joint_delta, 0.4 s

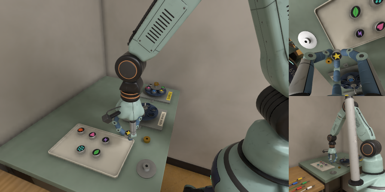R joints -15 18 122 -3 32 60, 375 107 74, 1 1 -100, 74 -67 0, 24, tips 0 -21 146, 17 10 146, -16 10 146. Torso joints 269. Base. Camera 171 424 456, 38 -77 -51, -88 -47 7

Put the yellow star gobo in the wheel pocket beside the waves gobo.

R687479530544491314485t500511495i486492493m514491493 B500500500
